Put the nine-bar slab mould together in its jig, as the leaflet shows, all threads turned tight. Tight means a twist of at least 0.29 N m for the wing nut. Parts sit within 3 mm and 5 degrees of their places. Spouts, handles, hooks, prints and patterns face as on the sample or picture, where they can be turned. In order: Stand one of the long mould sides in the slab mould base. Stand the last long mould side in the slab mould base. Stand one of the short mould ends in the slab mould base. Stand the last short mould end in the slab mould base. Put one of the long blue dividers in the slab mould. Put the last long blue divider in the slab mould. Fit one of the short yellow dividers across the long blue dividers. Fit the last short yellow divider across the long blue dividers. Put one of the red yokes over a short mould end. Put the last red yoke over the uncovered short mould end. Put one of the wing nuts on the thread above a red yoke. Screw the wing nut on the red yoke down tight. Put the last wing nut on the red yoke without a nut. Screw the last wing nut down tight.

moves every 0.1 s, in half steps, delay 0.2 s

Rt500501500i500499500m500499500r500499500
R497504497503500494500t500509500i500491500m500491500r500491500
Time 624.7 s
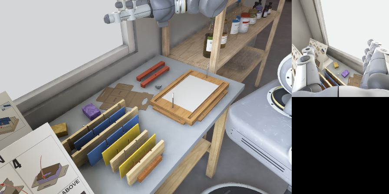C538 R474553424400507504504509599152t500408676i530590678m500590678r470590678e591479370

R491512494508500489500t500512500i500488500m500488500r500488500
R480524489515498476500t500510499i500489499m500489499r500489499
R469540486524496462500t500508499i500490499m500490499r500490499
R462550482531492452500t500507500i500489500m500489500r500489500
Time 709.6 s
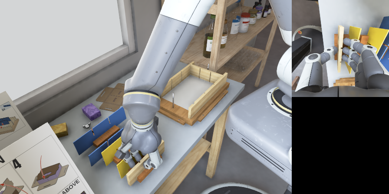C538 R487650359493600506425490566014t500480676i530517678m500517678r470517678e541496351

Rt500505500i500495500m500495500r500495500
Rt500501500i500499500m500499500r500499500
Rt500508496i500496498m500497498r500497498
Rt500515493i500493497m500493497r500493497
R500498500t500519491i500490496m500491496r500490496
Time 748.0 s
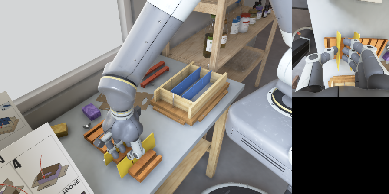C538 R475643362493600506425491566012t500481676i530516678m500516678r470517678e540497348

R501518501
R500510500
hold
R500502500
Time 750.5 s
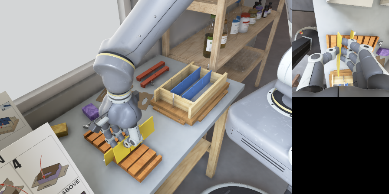C538 R475628362493600506425491566000t500487675i530508678m500509677r470508678e550491349

hold
R501488501
R504474507500504500500
R517466528500514500500
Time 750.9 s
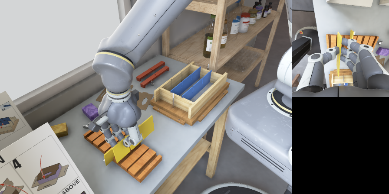C538 R475628362493600506425491566000t500487675i530508678m500509677r470508678e551491349

R530468555501524501500
R542480577501534501500
R550492589503542500500
R552500593503544500500
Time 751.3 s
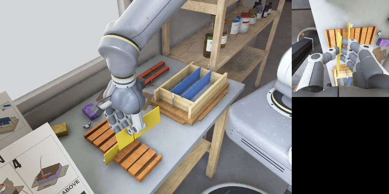C538 R479621371493599507435490575000t500487675i530508678m500509677r470508678e556488352

R551500591503542500500
R552500593501542499500
R551500591503544500500e503498511
R552500593504544499500
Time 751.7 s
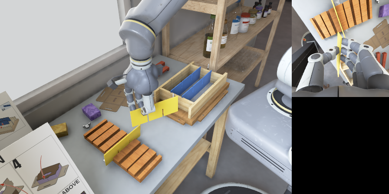C538 R491621391496599510463489592000t500487675i530508678m500509677r470508678e561485357

R551498591504542499500
R551500594503542500500
R551500594503542500500
R549500593503544497500
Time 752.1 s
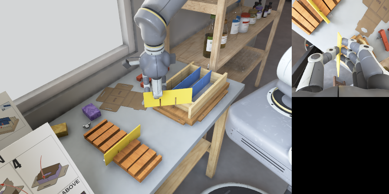C538 R502620412500599513495487599000t500487675i530508678m500509677r470508678e562485361

R549500593503544497500
R549500593504542499500
R551498594504542499500
R552498593503542500500
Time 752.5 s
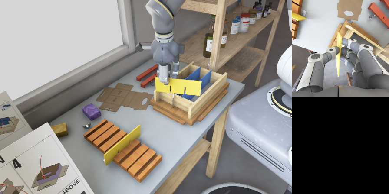C538 R514621433505599513528486595000t500487675i530508678m500509677r470508678e557486365

R549502590501542499500e455524532
R543512579503536497500t500517492i500489495r500490495e449530532
R532522562503528497500e457530533
R519526535503516500500e471522524
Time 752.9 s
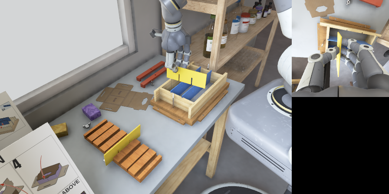C538 R525621453510599512557485581000t500487675i530508678m500509677r470508678e549490372

R509524511
R503516500
R499506499500500500500
hold
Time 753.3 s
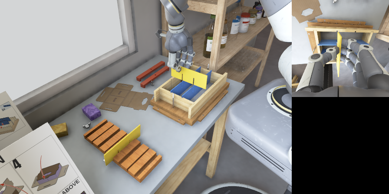C538 R529626460512599512565484574000t500487675i530508678m500508677r470508678e542495378

hold
hold
hold
hold
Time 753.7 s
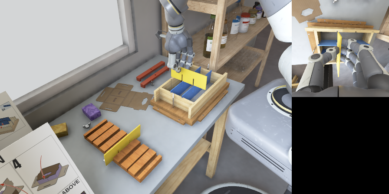C538 R528627460512599512565484574000t500487675i530508678m500508677r470508678e541496378

R501502499
R500506497501500501500
R499510499
R500510500
R500508500
R500506500499500499500
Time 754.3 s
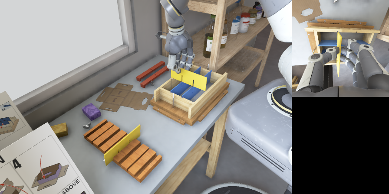C538 R528628459511599512565484574000t500487675i530508678m500508677r470508678e541496378

R500504500497500497500
R500504500
R500506500
R500508500
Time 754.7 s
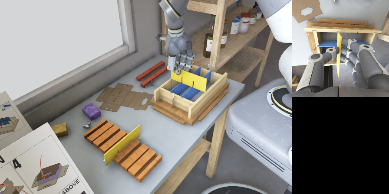C538 R528629459512599511565484574000t500487675i530508678m500508677r470508678e540497379

R499506501
R499504501
R500504500
R501506499501500501500
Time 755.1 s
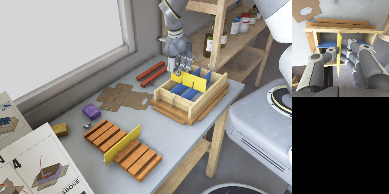C538 R528631459512599511565484574000t500487675i530508678m500508677r470508678e539498380

R503506497503500503500
R501506499
hold
R501502501
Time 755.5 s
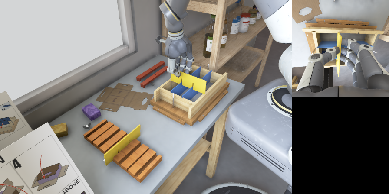C538 R528632459511599512565484574000t500487675i530508678m500508677r470508678e539498380

hold
hold
R500506500
R500512500
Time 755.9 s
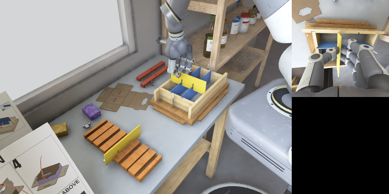C538 R528633459511599512565484574000t500487675i530508678m500508677r470508678e539498380

R500514500
R500514500
R500512500
R500510500
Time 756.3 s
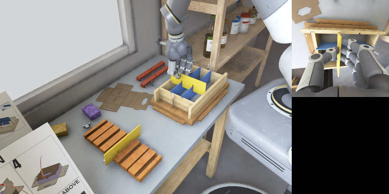C538 R528635459511599512565484574000t500487675i530508678m500508677r470508678e538499381

R501508499
R501506499
hold
hold
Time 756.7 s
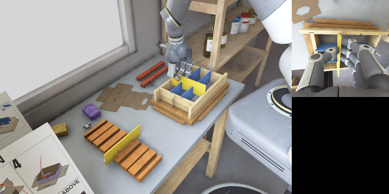C538 R528637459511599512565484574000t500487675i530508678m500508677r470508678e537500382

hold
R500508500
R500518500
R500526500
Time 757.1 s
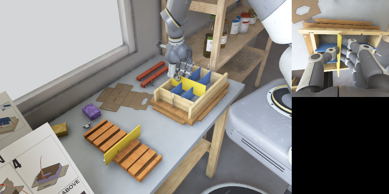C538 R528638459511599512565484574000t500487675i530508678m500508677r470508678e536500382

R500528500
R500522500
R500516500
R500508500
